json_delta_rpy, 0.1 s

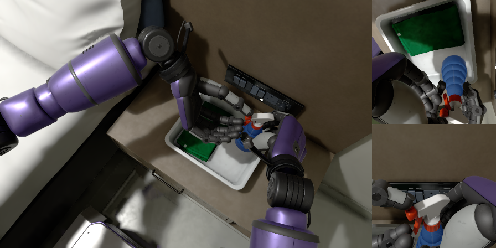R 888 -152 132, 16 55 -82, 96 -27 0, 51, tips 26 44 217, 37 119 219, 7 123 219, -22 117 213, -48 120 191. L 852 -99 231, 26 -95 -19, 39 -8 92, 32, tips 26 -52 218, 36 -111 219, 7 -111 219, -22 -112 213, -48 -115 191. Camera 475 -160 1014, 31 22 -92, 56 -83 0

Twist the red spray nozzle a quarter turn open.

{"right": {"grip": 0.21}, "left": {"position": {"x": 0.0, "y": -0.8, "z": -0.6}, "grip": 0.13, "thumb": {"thumb_x": 0.0, "thumb_y": -1.0, "thumb_z": 0.0}, "ring": {"ring_x": 0.0, "ring_y": 1.0, "ring_z": 0.0}, "little": {"little_x": 0.0, "little_y": 1.0, "little_z": 0.0}}}
